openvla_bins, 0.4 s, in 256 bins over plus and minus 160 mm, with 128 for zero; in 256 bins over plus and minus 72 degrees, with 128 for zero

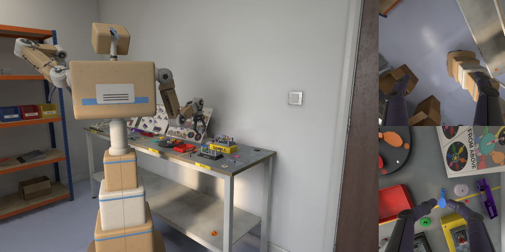R 82 50 1838, 10 95 31, 87 -23 44, 19, tips 0 -18 146, 0 18 147. L -842 -180 1618, 1 98 19, 96 -6 26, 126, tips 0 75 146, 0 -74 147. Base. Camera 501, -1 -98 -19

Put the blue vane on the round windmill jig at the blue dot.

143 158 130 118 129 137 38 128 128 128 128 128 128 128 128 128 128 128 128 255 128 128 128 128 128 128 128 128 128
